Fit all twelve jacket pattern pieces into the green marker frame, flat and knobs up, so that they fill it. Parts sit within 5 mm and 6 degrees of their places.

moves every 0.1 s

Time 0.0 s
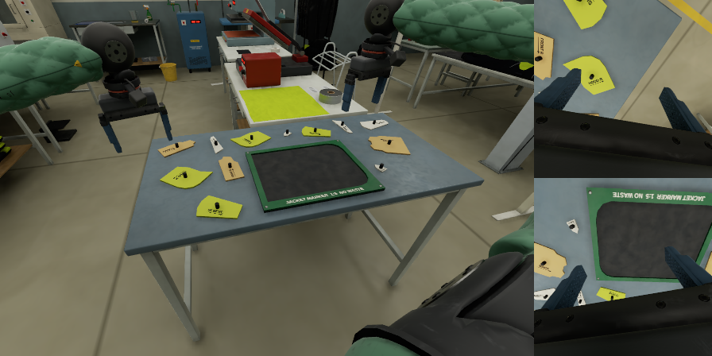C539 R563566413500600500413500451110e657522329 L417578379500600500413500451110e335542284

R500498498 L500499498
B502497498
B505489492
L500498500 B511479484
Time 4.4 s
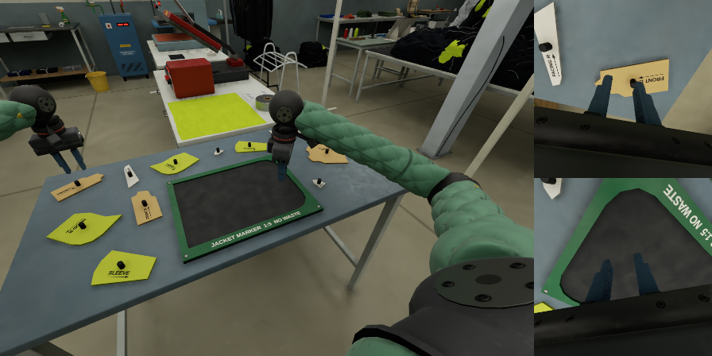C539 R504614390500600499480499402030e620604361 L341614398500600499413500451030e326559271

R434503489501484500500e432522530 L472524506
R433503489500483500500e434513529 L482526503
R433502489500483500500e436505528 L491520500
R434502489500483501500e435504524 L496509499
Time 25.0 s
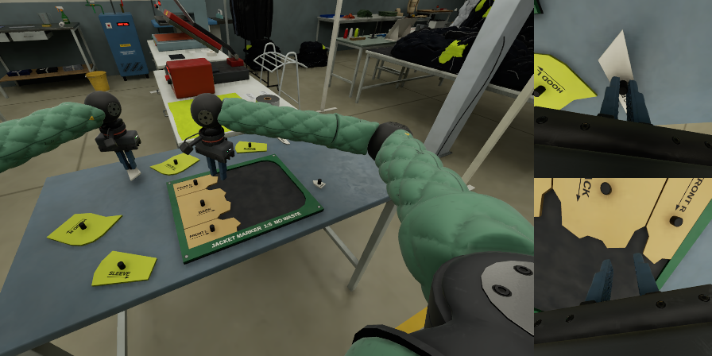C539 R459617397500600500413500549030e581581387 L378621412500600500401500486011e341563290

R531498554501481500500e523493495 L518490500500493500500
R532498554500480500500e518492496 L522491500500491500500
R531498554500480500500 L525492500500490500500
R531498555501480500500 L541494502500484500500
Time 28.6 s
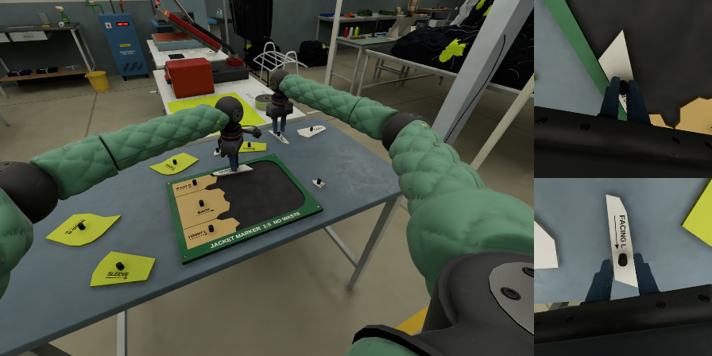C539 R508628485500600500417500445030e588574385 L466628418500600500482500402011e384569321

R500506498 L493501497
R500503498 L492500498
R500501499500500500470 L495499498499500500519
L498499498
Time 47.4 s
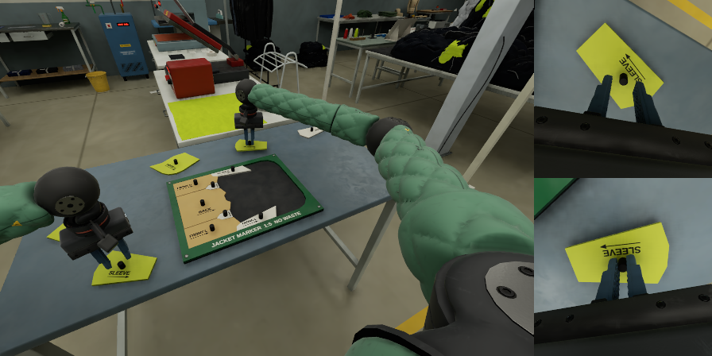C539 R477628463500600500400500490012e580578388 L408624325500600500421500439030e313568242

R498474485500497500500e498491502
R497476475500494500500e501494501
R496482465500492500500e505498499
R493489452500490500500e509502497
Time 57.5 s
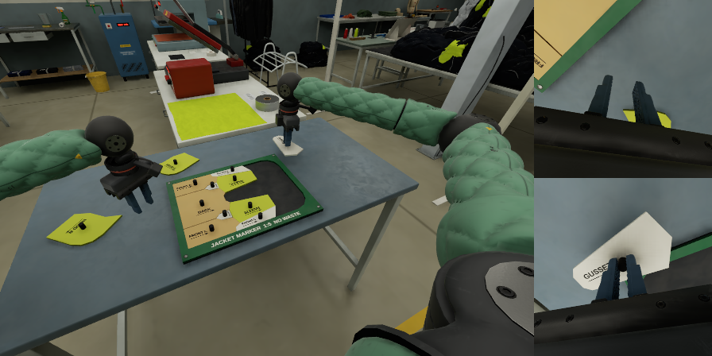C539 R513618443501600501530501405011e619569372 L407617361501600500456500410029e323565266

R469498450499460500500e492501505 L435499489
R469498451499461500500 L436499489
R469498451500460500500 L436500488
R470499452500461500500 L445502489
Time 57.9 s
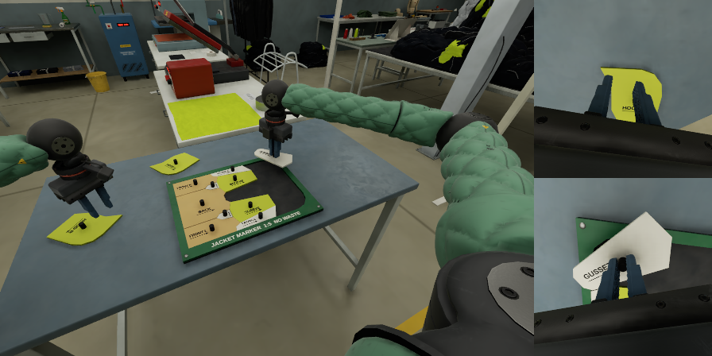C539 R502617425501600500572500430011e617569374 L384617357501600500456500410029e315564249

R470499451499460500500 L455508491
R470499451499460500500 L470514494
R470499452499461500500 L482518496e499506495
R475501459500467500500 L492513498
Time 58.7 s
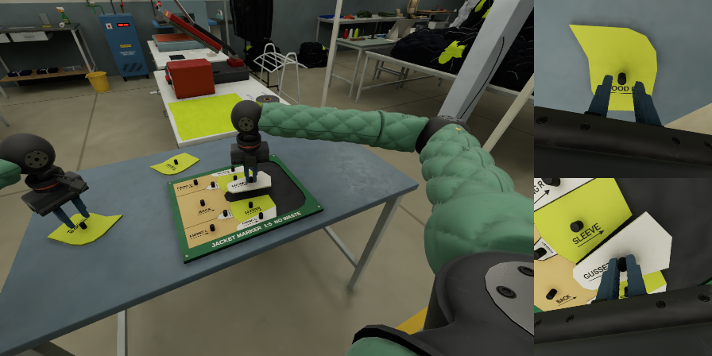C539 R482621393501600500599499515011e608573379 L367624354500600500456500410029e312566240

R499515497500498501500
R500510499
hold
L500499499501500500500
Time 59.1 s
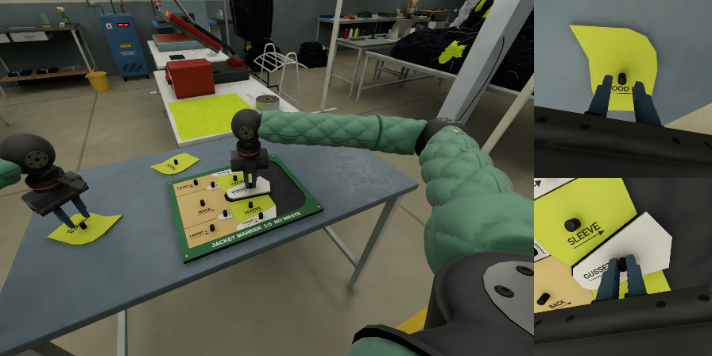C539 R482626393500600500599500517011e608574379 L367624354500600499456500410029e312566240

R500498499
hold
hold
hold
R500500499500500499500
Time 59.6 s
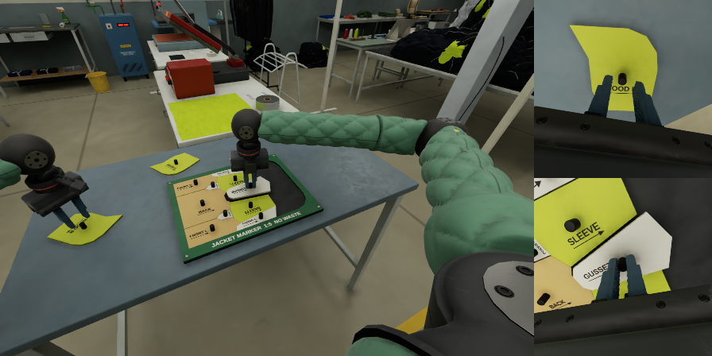C539 R482626393500600500599500517011e608574379 L367624355500600500456500410029e312566240

R500502498
R500504498
R500504498
R497503497
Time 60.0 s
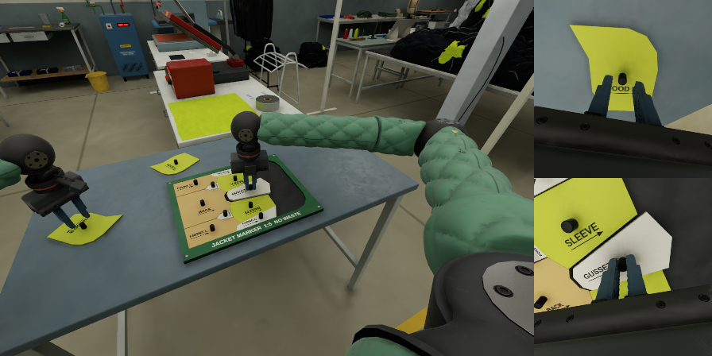C539 R482628393501600500599499517011e607575379 L367624355500600500456500410029e312566240

R494501496
R494500497
R496500498500500500519
hold
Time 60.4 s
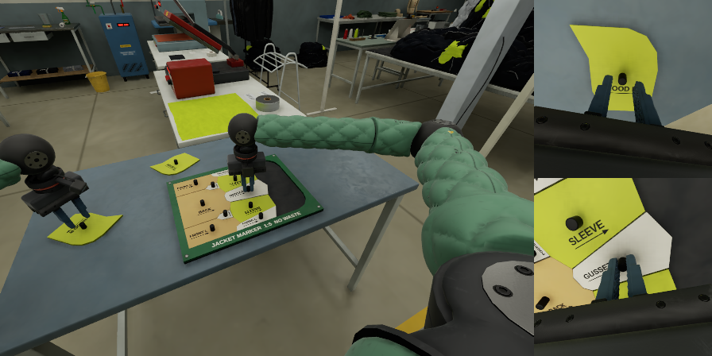C539 R480629392501600500599499517017e606576380 L367624355500600500456500410029e312566240

R500499498
hold
R500497499
R500488499
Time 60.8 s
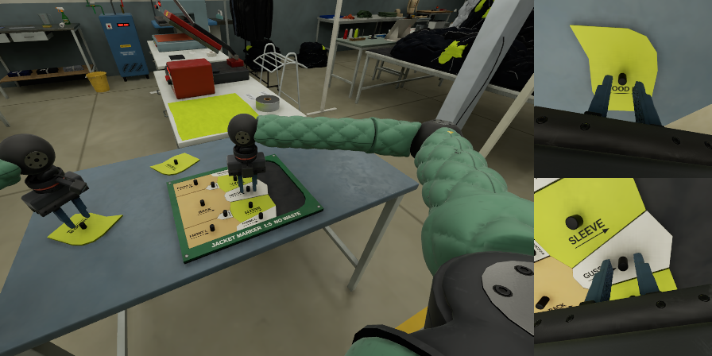C539 R480629392500600500599500517030e605576380 L367624355500600500456500410029e312566240

R499478499
R495474501
R488475505500501500500
R479481511500502500500
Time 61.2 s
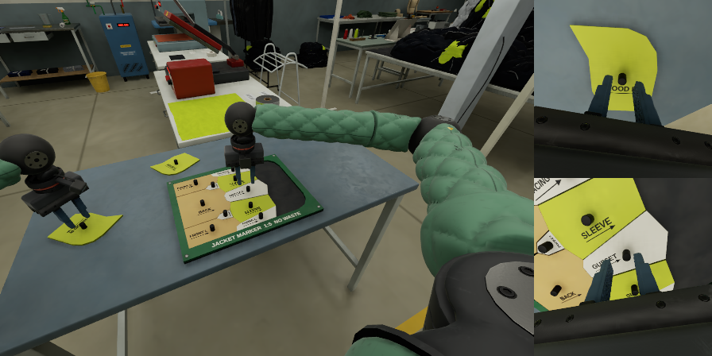C539 R478620393500600500599500516030e603573381 L367624355500600500456500410029e312566240

R469486516500502500500
R459492522500503500500e453500518
R452496525500504500500
R449498527500504500500
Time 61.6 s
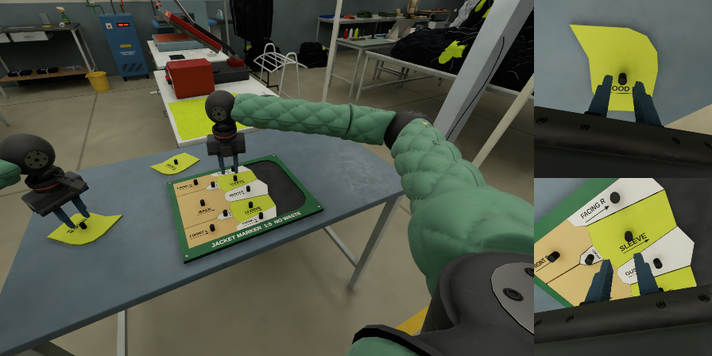C539 R463617402501600499599500512030e587573387 L367624355500600500456500410029e312566240

R447498528501504500500
R448498528501504500500
R447499528501504501500
R448499528501503501500e441500507
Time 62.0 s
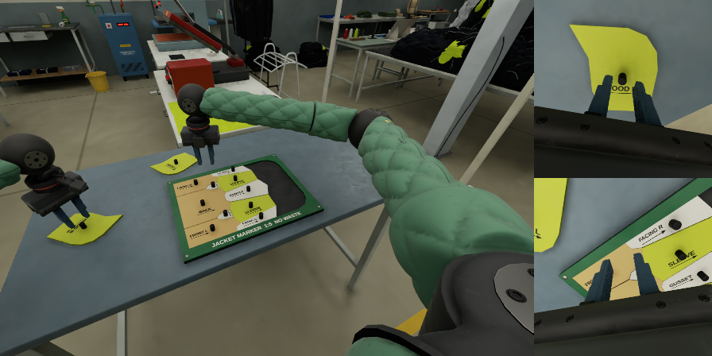C539 R441617413501600499600499507030e565574392 L367624354500600500456500410029e313566240

R449498528501503501500e440497505
R449497528501504500500
R449499528501504500500
R457503524501503501500
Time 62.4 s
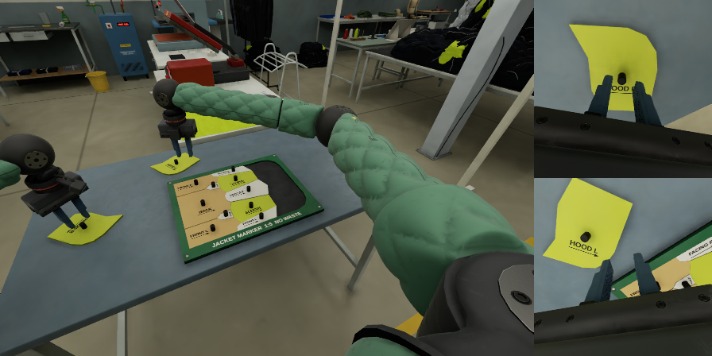C539 R420617425501600499600499502030e542572393 L367624354500600500456500410029e313566239

R466507519501503501500
R478514513
R487518508
R496513504
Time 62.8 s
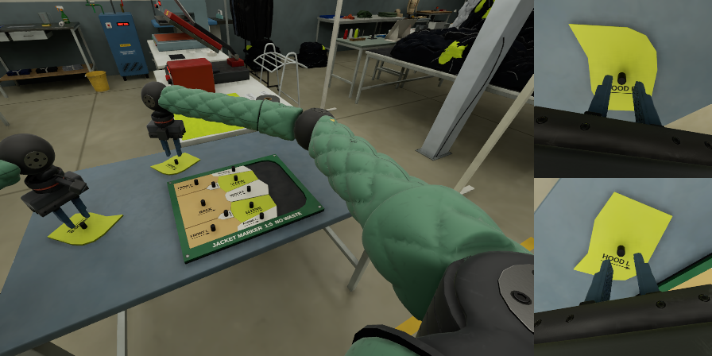C539 R409622431501600500600499499030e530574392 L367624354500600500456500410029e313566239

R500505501
hold
hold
hold
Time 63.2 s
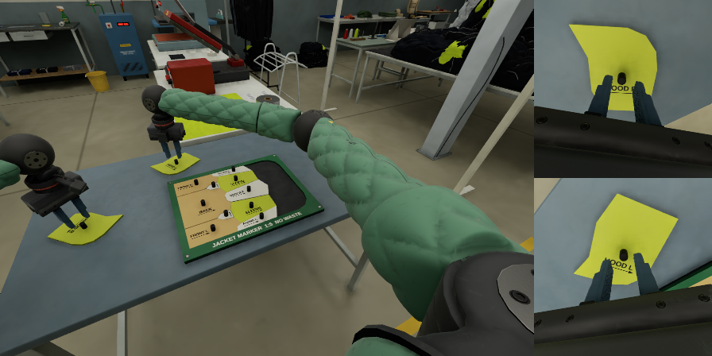C539 R409624431500600500600500499030e530575392 L367624354500600500456500410029e313566239

hold
R502499500
R503499501
hold
hold
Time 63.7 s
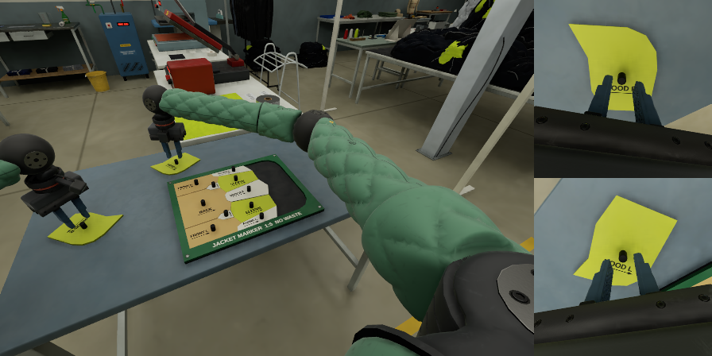C539 R409624432500600500600500499030e530575392 L367624354500600500456500410029e313566239

R501498499
hold
R501501499
R501506499
R502511499e492506498
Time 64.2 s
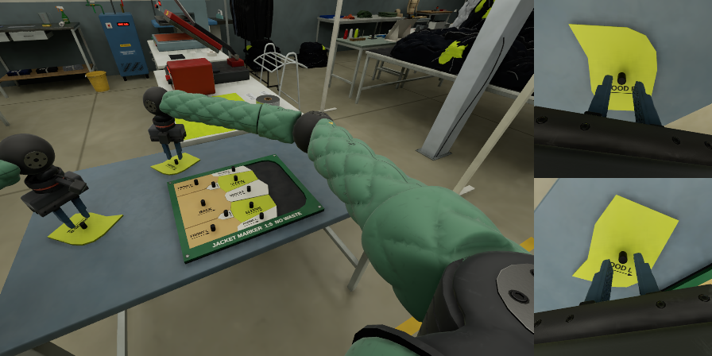C539 R409625432500600500600500499030e530575392 L367624354500600500456500410029e313566239

R502512499e492507498
R502510500e492506498
R501506500
R501502500500500500469
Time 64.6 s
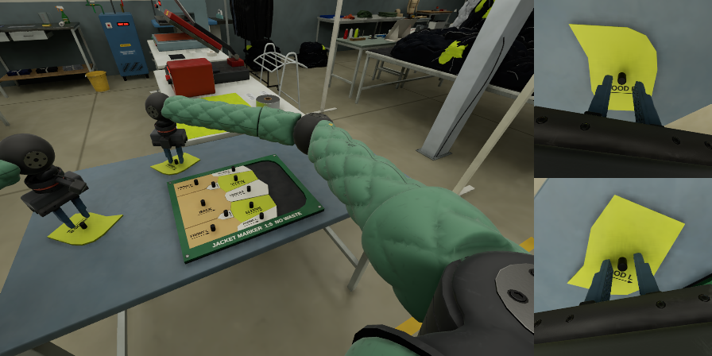C539 R409630432500600500600500499030e530576392 L367624354500600500456500410029e313566239

R501500499
hold
hold
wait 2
R501495499
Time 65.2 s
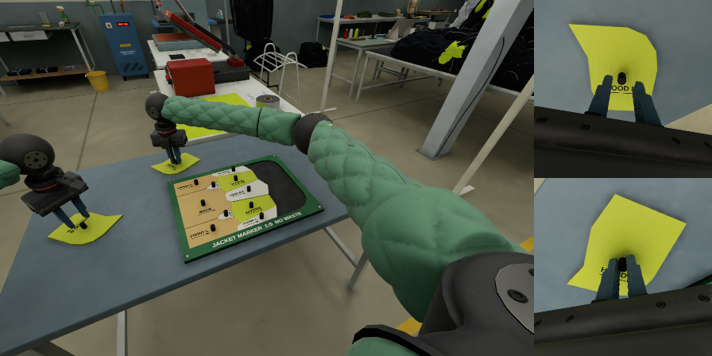C539 R409630432500600500600500499012e530577392 L367624354500600500456500410029e313566239

R501486499
R504478498
R509474496500498501500
R518475492500495501500
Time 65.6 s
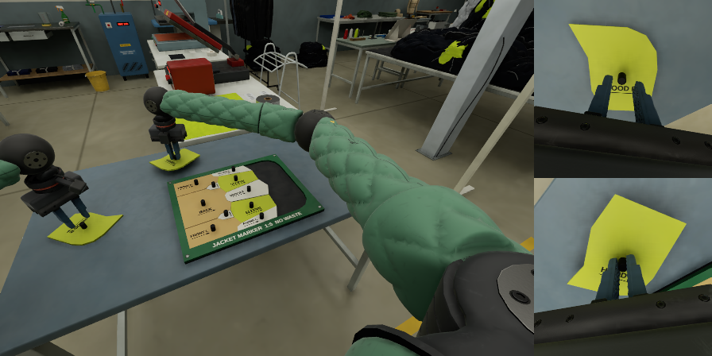C539 R410624431500600500600500500012e532574392 L367624354500600500456500410029e313566239

R529479489500492500500
R540485484500490500500
R551492479499486500500e545499502
R558496475499484500500
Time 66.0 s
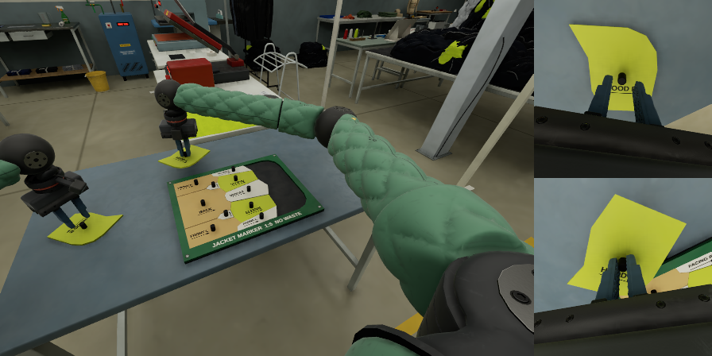C539 R425618425500600501599500514012e548572393 L367624354500600500456500410029e313566239

R560498474500483499500
R559499474500484499500
R558500475499484500500
R560500474499483500500
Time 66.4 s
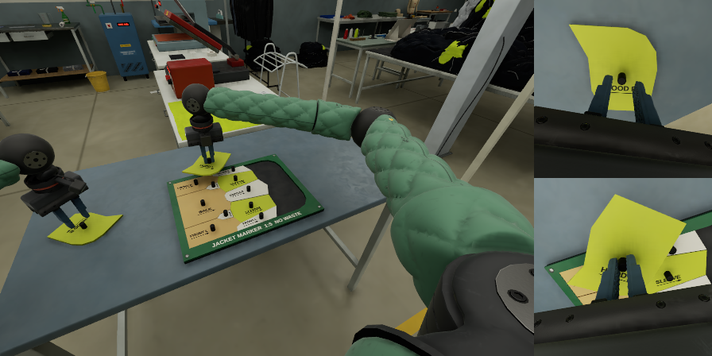C539 R449618414500600501593500537012e573572391 L367624354500600500456500410029e313566239

R558499475499483500500
R559499474499483499500e553495485
R559499474499484499500
R558498474500484500500
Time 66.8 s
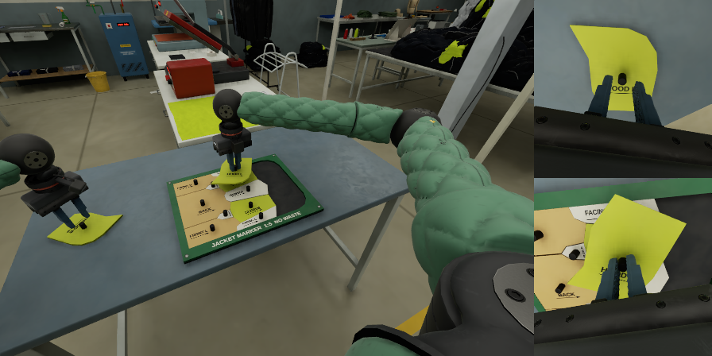C539 R472618404500600500582500558012e597570384 L367624354500600500456500410029e312566239

R558499474500484500500
R558499474500483500500
R559499474499483499500
R555500476499485499500
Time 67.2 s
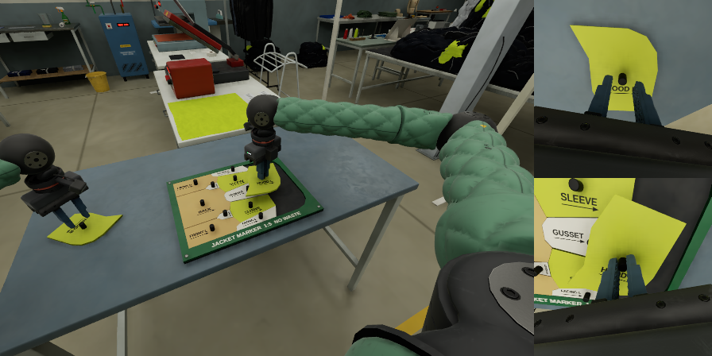C539 R496618394500600501566500575012e620568372 L367624354500600500456500410029e312566240

R545502480499488499500
R534505484500490500500
R521509490500493500500
R512514494
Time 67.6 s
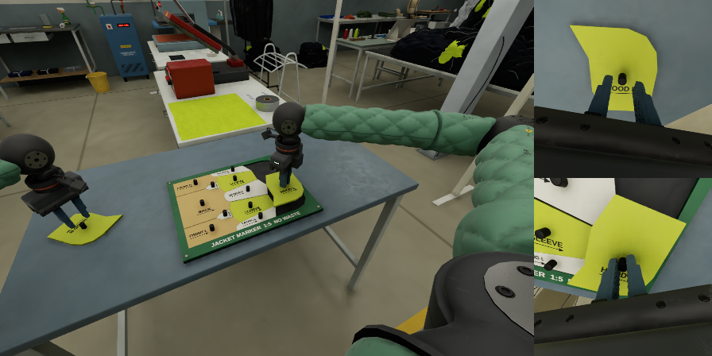C539 R510620388500600500554500584012e634566362 L366624355500600500456500410029e312566240

R505516497
R501513498
R500507499
hold
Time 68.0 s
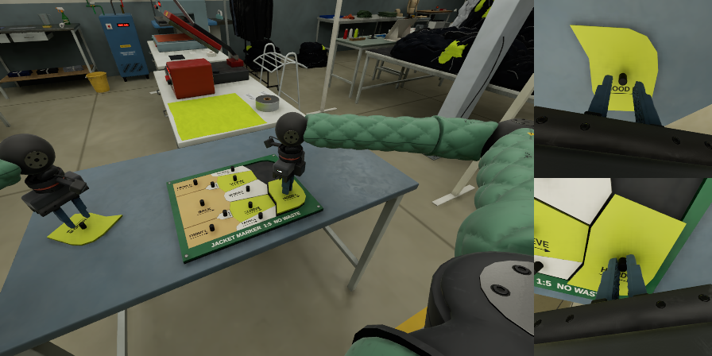C539 R512626387500600500554500584012e635567361 L366624355500600500456500410029e312566240

hold
R499497498
R499498498500499500500 L500500499
R499499498e496499504 L500504499
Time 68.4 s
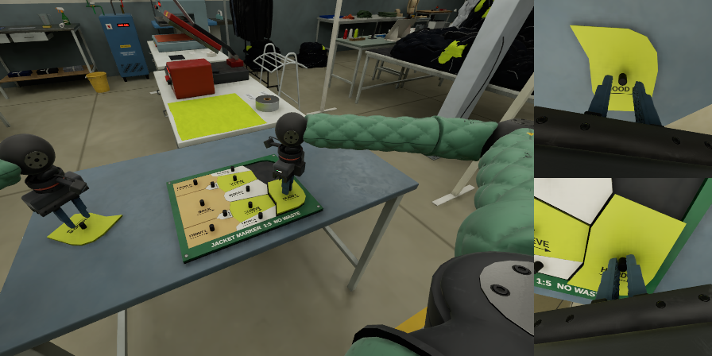C539 R511626387500600500553500585012e635567361 L366624355500600500456500410029e312566240

R499500499 L500507499
R499501499 L500507499
R499502498 L500506499
R500502498 L500506499
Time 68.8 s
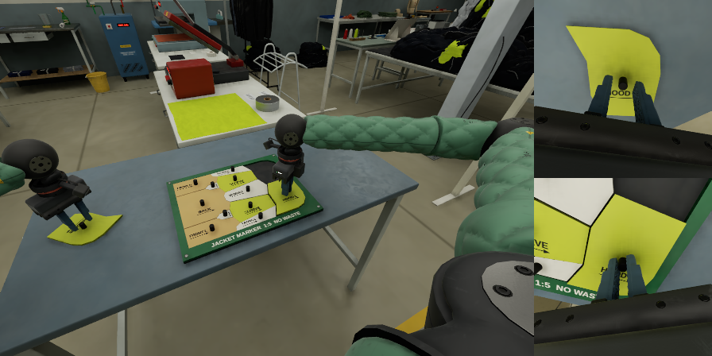C539 R511628387500600500553500585012e635566361 L366628355500600500456500410029e312567240

R500502498 L499506499
R500501498 L499504499
R500500498 L500503498
L500503498
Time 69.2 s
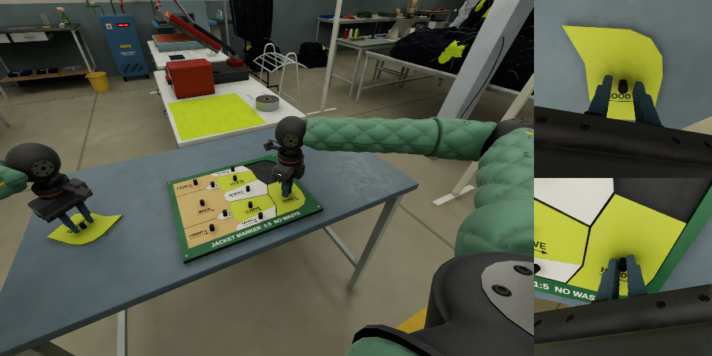C539 R511629387500600500553500585012e635567361 L366630355500600500456500410029e312569240

R501499498501500500518 L500502498500500500470
hold
hold
hold
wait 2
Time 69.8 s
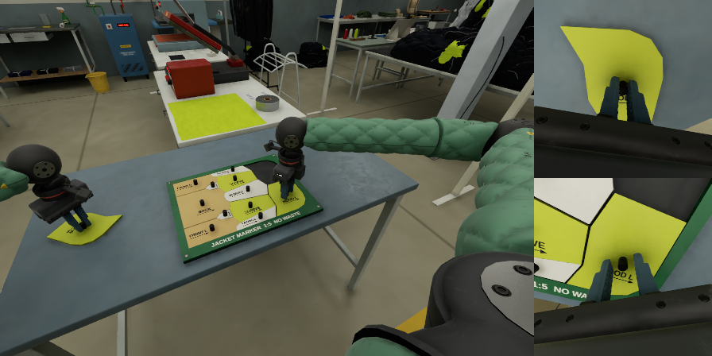C539 R512629387500600501553500585030e635567361 L366630355500600500456500410012e312569240

R499494499 L500494499
R499484499 L500486499
R502474499 L502479500500499500500
R507468498 L508475503500496500500
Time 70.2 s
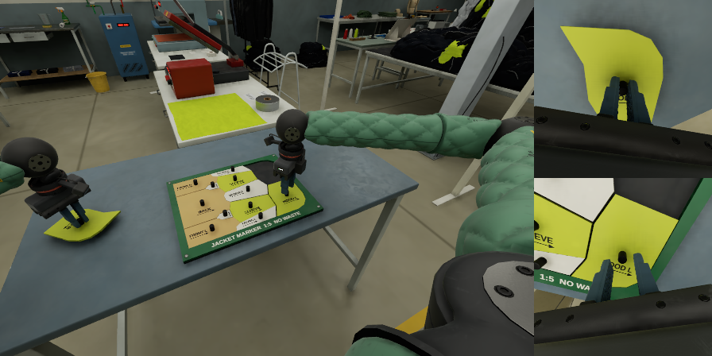C539 R512622387500600501553500585030e636565361 L367625355500600500457500410012e312567240

R515465497 L517475508500491500500
R524463497 L528478513500486500500
R535461497 L539485518500480500500
R543459496 L550493524500475500500e520500548
